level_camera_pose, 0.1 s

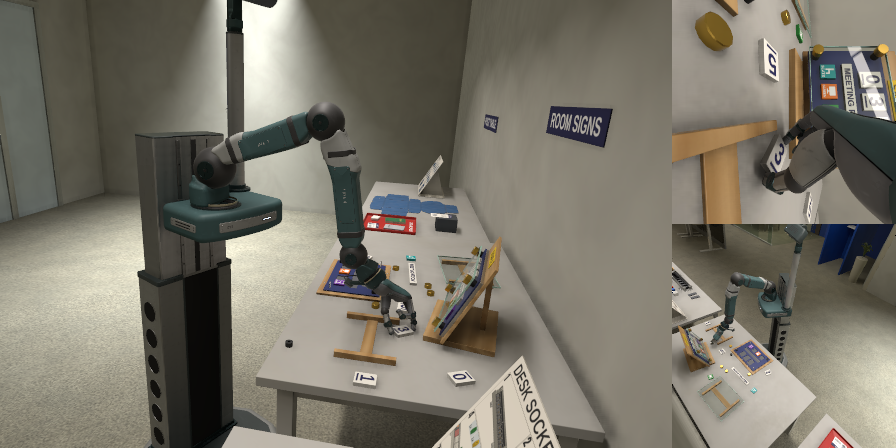R 208 592 1064, 19 85 -50, 93 0 36, 32, tips 14 15 124, 14 81 125, 6 43 74. Base. Camera 606, 1 28 96, 100 -5 0
R552648516519585450593500536032t500500500i500500500m500500500 B500500500

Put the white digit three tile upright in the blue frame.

R552648516519585451593500536015t501507499i501491499m500500498
